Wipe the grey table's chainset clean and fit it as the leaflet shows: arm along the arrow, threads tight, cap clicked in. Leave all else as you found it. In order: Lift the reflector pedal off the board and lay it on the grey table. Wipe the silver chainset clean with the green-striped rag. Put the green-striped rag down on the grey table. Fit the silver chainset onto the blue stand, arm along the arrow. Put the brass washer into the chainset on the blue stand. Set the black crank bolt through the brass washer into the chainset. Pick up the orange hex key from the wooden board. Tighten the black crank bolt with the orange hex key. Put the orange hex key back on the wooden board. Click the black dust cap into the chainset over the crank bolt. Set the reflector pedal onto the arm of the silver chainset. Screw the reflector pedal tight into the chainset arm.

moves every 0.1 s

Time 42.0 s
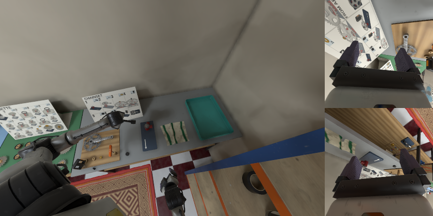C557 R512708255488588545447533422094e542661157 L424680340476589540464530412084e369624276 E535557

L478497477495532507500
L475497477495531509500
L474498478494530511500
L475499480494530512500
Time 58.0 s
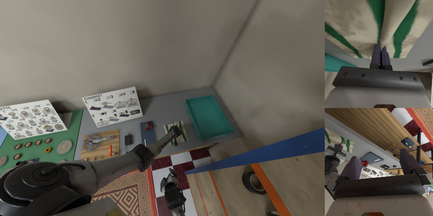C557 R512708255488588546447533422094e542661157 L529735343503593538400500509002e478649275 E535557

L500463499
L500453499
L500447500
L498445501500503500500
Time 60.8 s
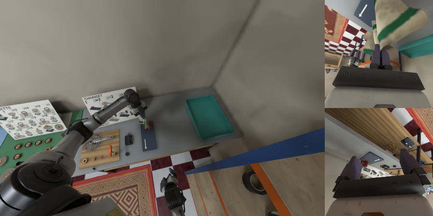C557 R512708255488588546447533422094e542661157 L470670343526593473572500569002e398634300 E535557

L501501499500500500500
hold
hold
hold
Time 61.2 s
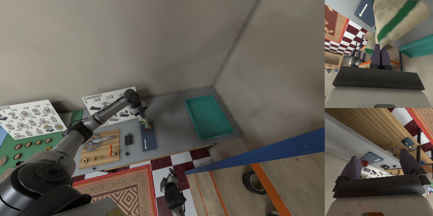C557 R512708255488588546447533422094e542661157 L470671343526593473572500569002e398634300 E535557

B501501503
B503502511
B505505521
B506507530
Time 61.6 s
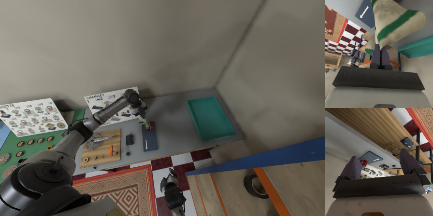C557 R512708255488588546447533422094e542661157 L471671343526593473572500569002e398634300 E535557

B508509539
B511510547
B513512554
B515513560
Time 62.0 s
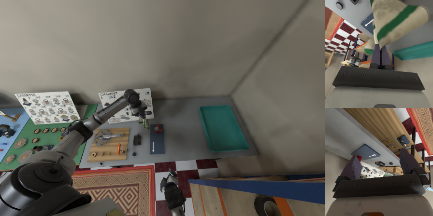C557 R512708255488588546447533422094e542661157 L471671343526593473572499569002e398634300 E535557

B518513566
B520514571
B522514575
B524514578
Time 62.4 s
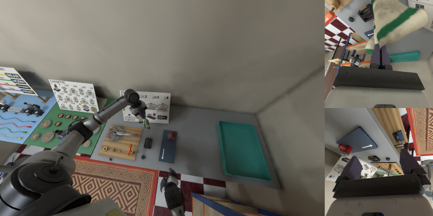C557 R512708255488588546447533422094e542661157 L470670343526593473572500569002e398634300 E535557

B525512580
B526510580
B526509579
B526507578
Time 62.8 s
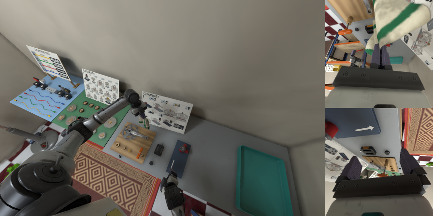C557 R512708255488588546447533422094e542661157 L470671343526593473572500569002e398634300 E535557

B525505575
B524504571
B522502566
B520500561
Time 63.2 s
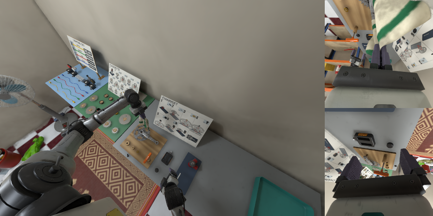C557 R512708255488588546447533422094e542661157 L470670343526593473572500569002e398634300 E535557

B517500554
B514500546
B512499538
B509498530
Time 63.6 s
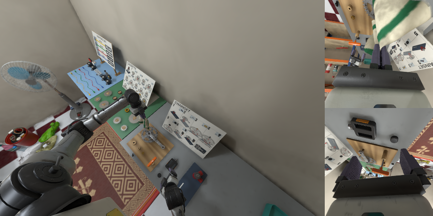C557 R512708255488588546447533422094e542661157 L470670343526593473572500569002e398634300 E535557

B506498520
B503500511
hold
hold
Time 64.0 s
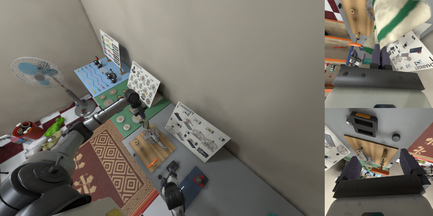C557 R512708255488588546447533422094e542661157 L470670343526593473572500569002e399634300 E535557

hold
hold
hold
hold
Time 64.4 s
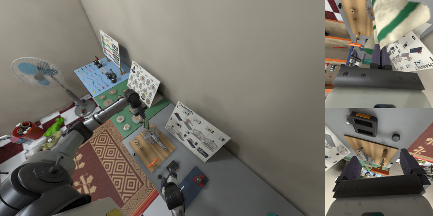C557 R512708255488588546447533422094e542661157 L470671343526593473572500569002e399634300 E535557

hold
Re504500501
Re515500505
Re526499510
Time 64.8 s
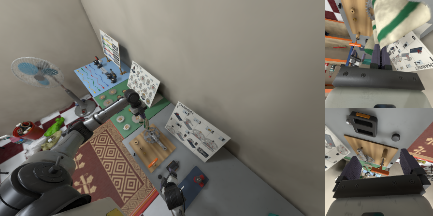C557 R512708255488588546447533422094e545661158 L470671343526593473572500569002e399634300 E535557

Re530498513
R500499501500500500466e529497514
R498487512500501501500e516500520 L499513502
R496470529499504503500e500504529 L497532504
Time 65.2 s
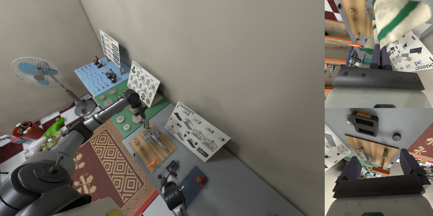C557 R512706257488588546447533422094e556660164 L470673343526593473573500569002e399634300 E535557

R493463541499505504500 L496543505
R493466545499505504500 L496544506
R493476549499506504500 L496543506
R493488553499507506500 L496543506
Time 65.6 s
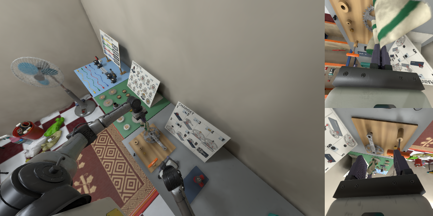C557 R509692277487588545438528427062e550662183 L469692346526593473573500569002e403639298 E535557

R491503552498506507500 L497530504
R492516548497505508500 L499512501
R493530541496504509500
R494541534494502510500 L500499500500501500500
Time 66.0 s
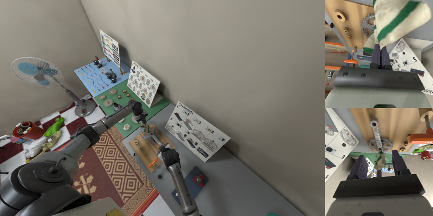C557 R505698298479588542430517431060e542660201 L468700347526593473572500569002e405640297 E535557

R495548529493502510500e492489537 L500500500
R495549528494502509500e491485540
R497536519496501507500
R499515507
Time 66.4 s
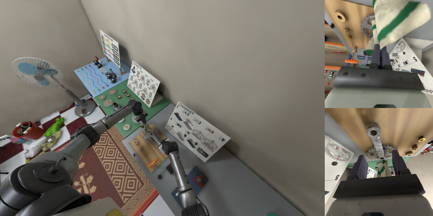C557 R502717310468588535427501432060e538655217 L468700347526593473573500568002e406640297 E535557

hold
R501501499
hold
hold
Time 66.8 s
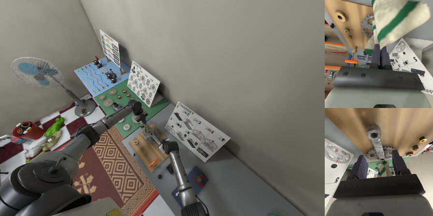C557 R502718310468588535427500432060e538655218 L468700347526593473573500568002e406640297 E535557

hold
hold
hold
hold
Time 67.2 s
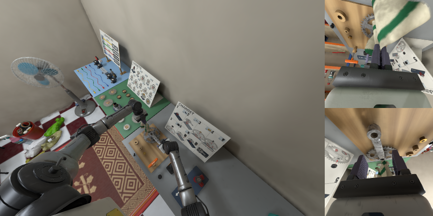C557 R503718310468588535427500432060e538654218 L468700347526593473573500568002e406640297 E535557

hold
hold
hold
hold
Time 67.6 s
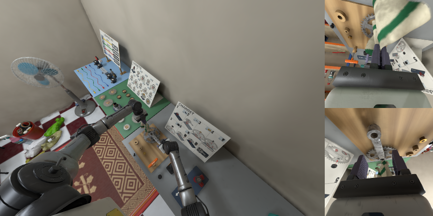C557 R503718310468588535427500432060e538654218 L468700347526593473573500568002e406640297 E535557

hold
hold
hold
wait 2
Re507498504
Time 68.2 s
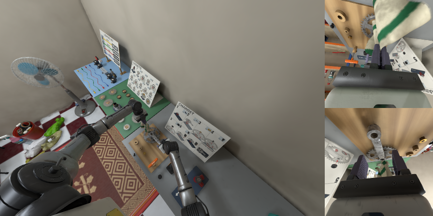C557 R503718310468588535427500432060e538654218 L468700347526593473573500568002e406640297 E535557

Re515496507
Re518495508
Re517495508
R499503500e513494509 L500503499
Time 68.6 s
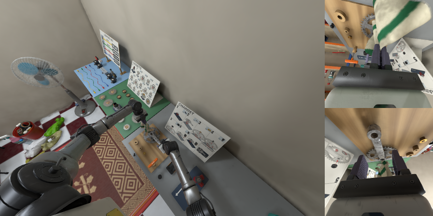C557 R503718310468588535427501432060e545652221 L468700347526593473573500568002e406640297 E535557

R498514501499500500500e504494512 L502515498
R497523503e493494514 L504527496
R497527503e484494514 L505532495
R498525502500500500460 L504532496
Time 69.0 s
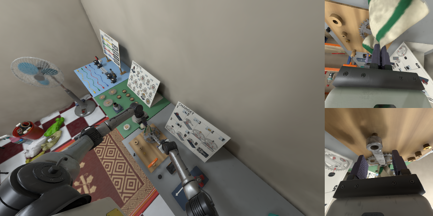C557 R502725311468588534427500432060e542649226 L469708346526593472573500568002e410643296 E535557

R499515501500500500460 L504532497
R500504501500500500460 L505532496
R500500500500501500460 L506530495
R500500500500500500460 L505527494
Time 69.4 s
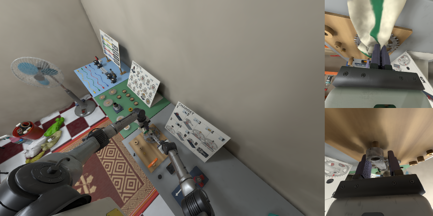C557 R501730311468588534427500432038e539648228 L472724343526593472573500568002e418646295 E535557

R499500500500500500462 L505523494
L510518495
L521510504
L531503510
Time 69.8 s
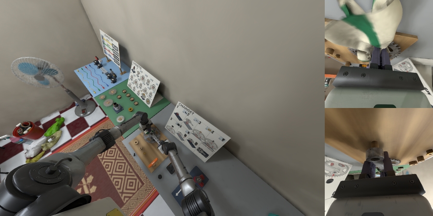C557 R501730311468588534426500432022e539649228 L476731343526593473573500568002e426648296 E535557

L538503504
L539503494
L535503483
L529502474
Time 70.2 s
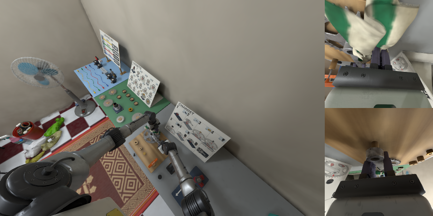C557 R501730311468588534427499432022e539648228 L492731342526593473573500568002e438648297 E535557

L520502465
L512502463
L508502471
L506503485
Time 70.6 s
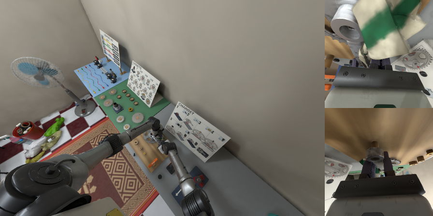C557 R501730311468588534426500432022e539648229 L499731329526593474573499568002e435652290 E535557

L498503509
L489503528
L479502536
L472502532
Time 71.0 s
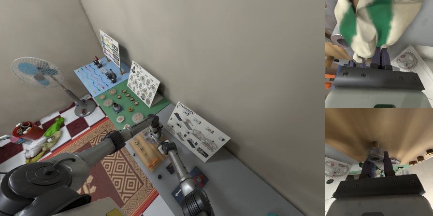C557 R501730311468588534427499432022e539648229 L496731338526593473573500568002e438649295 E535557

L463502522
L457502511
R500500499 L456502496
L460502485
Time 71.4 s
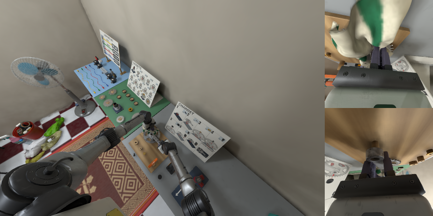C557 R501730311468588534427500432022e539649228 L482731344526593473573499568002e429648296 E535557

L468502474
L477503466
L489503459
L500503459
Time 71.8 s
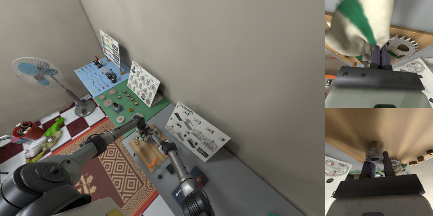C557 R501730311468588535427501432022e540649228 L470731331526593474573499568002e413650287 E535557

L512503461
L521503466
L530502474
L534502482
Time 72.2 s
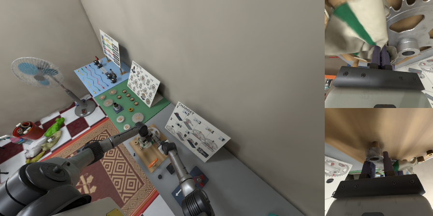C557 R501730311469588535427501432022e539649228 L478731318526593473573499568002e412653280 E535557

L527502486e518508493
L512503490
L488503500
L469503511
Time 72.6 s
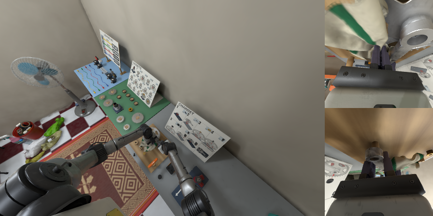C557 R501730311468588535427500432022e539649228 L485731314526593473573499568002e415654279 E535557

L462503521
L467502528
L478502535
L490502541
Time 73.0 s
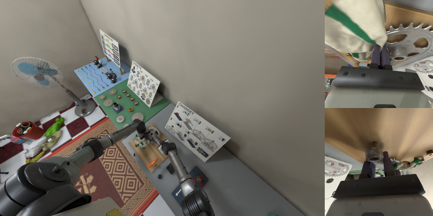C557 R501730311469588535427501432022e539649228 L470731327526593473573500568002e412650285 E535557

L505502541
L514502534
L511502519
L505502506
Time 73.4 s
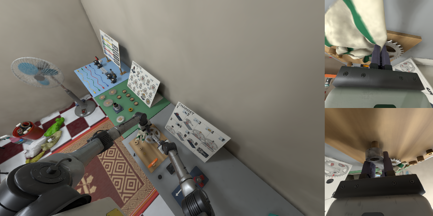C557 R501730311468588534427499432022e539649228 L474731341525593473573500568002e423648294 E535557

hold
hold
L503502500
L515502506
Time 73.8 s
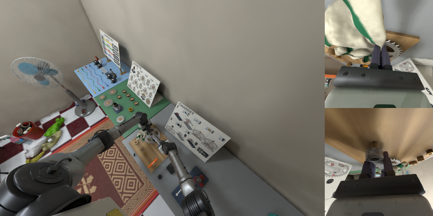C557 R501730311468588534426499432022e539649228 L474731341525593473573500568002e423648294 E535557

L529502511
L539502506
L539502496
L535502484
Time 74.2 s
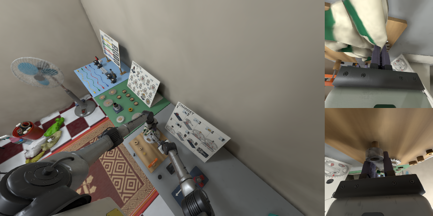C557 R501730311468588534427499432022e539649228 L488731344526593473573500568002e437647298 E535557

L530502475
L521502466
L513501463
L508502470
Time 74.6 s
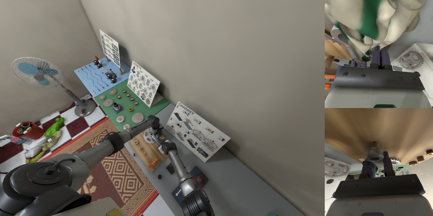C557 R501730311468588534427500432022e539648228 L498731332525593473573499568002e436651291 E535557

L507502484
L499502508
L490502528
L480502536
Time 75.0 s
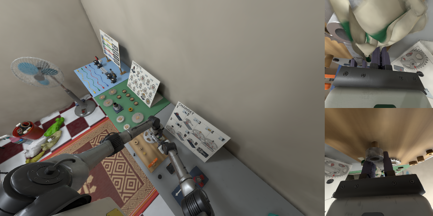C557 R501730311468588534426499432022e539648228 L498731334526593473573500568002e437651293 E535557

L473502533
L465501523
L458502512
L457502498
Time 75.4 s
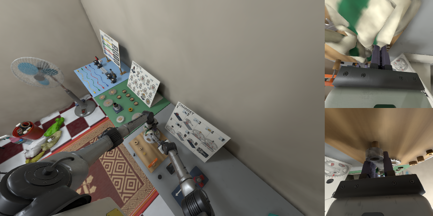C557 R501730311468588534427500432022e539649228 L485731344526593473573499568002e433647298 E535557

L459501486
L467501475
L476502467
L489502461
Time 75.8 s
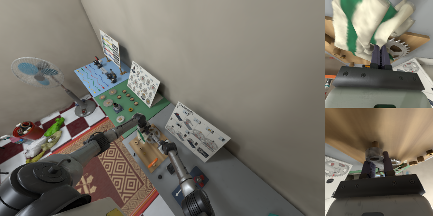C557 R501730311468588535427500432022e540649228 L471731335526593473573499568002e416649290 E535557

L499502460
L511502462
L520502466
L530502474
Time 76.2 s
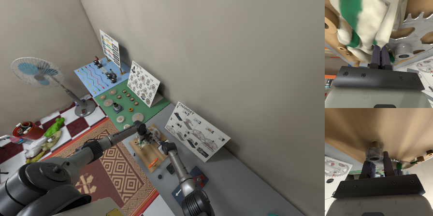C557 R501730311469588535427500432022e539649228 L473731321525593473573499568002e410652281 E535557

L534502482
L527501487
L516499490e510505494
L504487499
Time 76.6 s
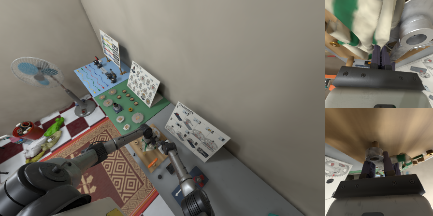C557 R501730311468588534427500432022e539649228 L486731314526593473573500568002e416654279 E535557

L497475511
L494480528
L496494538
L494504537
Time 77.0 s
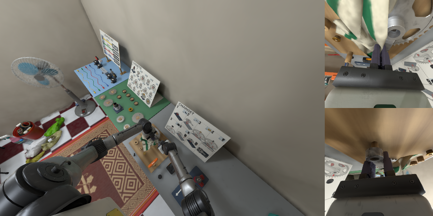C557 R501730311468588534427500432022e539649228 L484724324526593473573500568002e416652285 E535557

L493507529
L502505507
L515502487
L522501476
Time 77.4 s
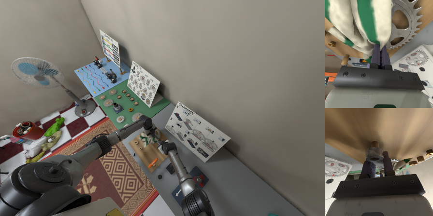C557 R501730311468588534427500432022e539648228 L485726329526593473573500568002e420651288 E535557

L519501479
L503501496
L487501514
L478501523
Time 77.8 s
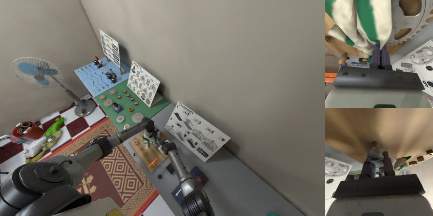C557 R501730311468588534427500432022e539648228 L487726327526593473573500568002e421652287 E535557

L479501522
L487501513
hold
L499501500
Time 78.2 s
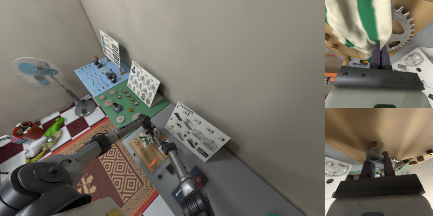C557 R501730311468588534427500432022e539649228 L482726333526593473573500568002e420650290 E535557

hold
hold
L507501492
R500500500500500500538 L516501482
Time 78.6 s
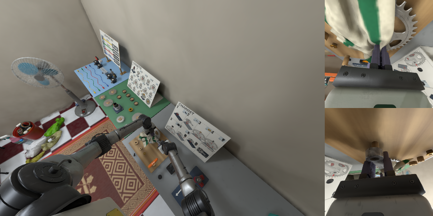C557 R501730311468588534427500432022e539649228 L484726330526593473573500568002e420650289 E535557

L522501476
L522501476
hold
L498501501
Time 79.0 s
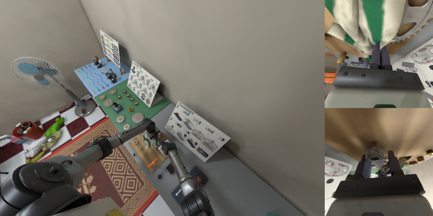C557 R501730311468588534427500432048e539648229 L490726323526593473573500568002e422653286 E535557

L496502503
R499499500 L504502495
R503487497 L512501486e506506491
R508471492 L516501482
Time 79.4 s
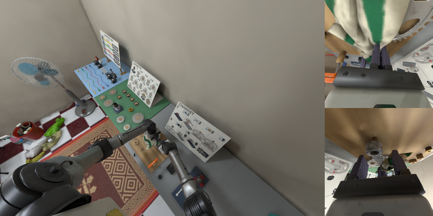C557 R502726311468588534427500432060e541649227 L493726321526593473573500568002e422653284 E535557

R516464482 L520500477
R524465473 L524500473
R531468466 L527500469
R534470463 L528499468
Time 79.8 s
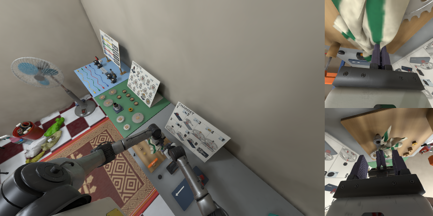C557 R513711299469588535426500432060e559654212 L503725310526593473573500568002e426656280 E535557

R534470462 L528500468
R534470463 L527500469
R524479474 L511501487
R510492488 L488503512
